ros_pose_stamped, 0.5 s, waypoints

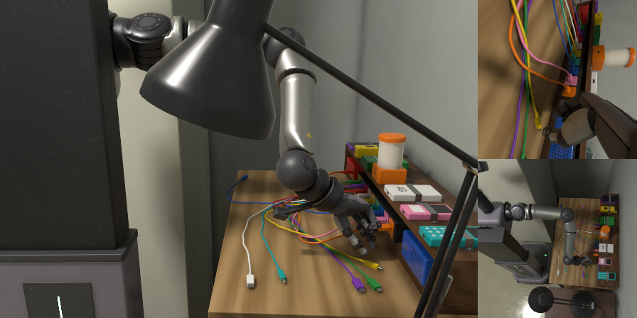R -159 -578 37, -41 -43 -81, 72 -69 0, 10, tips 13 24 104, 13 55 105, 6 36 62, -8 34 55. Base. Camera -808 -349 392, 96 1 -28, 0 -100 -1
pose: {position: {x: -0.1586, y: -0.5778, z: 0.0366}, orientation: {x: 0.875, y: 0.372, z: -0.285, w: 0.122}}
gripper: {position: 0.0098}
thumb: {thumb_x: 0.0128, thumb_y: 0.0235, thumb_z: 0.1041}
index: {index_x: 0.0131, index_y: 0.0553, index_z: 0.1050}
middle: {middle_x: 0.0056, middle_y: 0.0365, middle_z: 0.0619}
ring: {ring_x: -0.0085, ring_y: 0.0342, ring_z: 0.0551}
base: {forward: 0.0000, left: 0.0000, turn_left: 0.000}

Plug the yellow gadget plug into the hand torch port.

pose: {position: {x: -0.1580, y: -0.5779, z: 0.0129}, orientation: {x: 0.871, y: 0.384, z: -0.282, w: 0.122}}
gripper: {position: 0.0000}
thumb: {thumb_x: 0.0142, thumb_y: 0.0403, thumb_z: 0.0989}
index: {index_x: 0.0158, index_y: 0.0387, index_z: 0.0998}
middle: {middle_x: 0.0056, middle_y: 0.0365, middle_z: 0.0608}
ring: {ring_x: -0.0085, ring_y: 0.0337, ring_z: 0.0538}
base: {forward: 0.0000, left: 0.0001, turn_left: 0.000}
